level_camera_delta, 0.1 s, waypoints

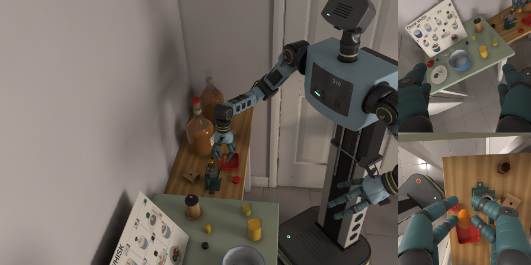R -10 1152 1195, -6 97 -22, -97 -1 23, 18, tips 19 -17 131, 19 17 131, -19 18 131, -19 -18 131. L 317 859 676, -76 62 19, 49 35 80, 112, tips 19 66 131, 19 -66 131, -19 -66 131, -19 66 131. Base. Camera 1364, -7 64 77, 99 11 0

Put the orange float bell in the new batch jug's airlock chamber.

R500470560501522499501t500500500i500501500m500497499r500503499 L500500500500500500500 B500500500
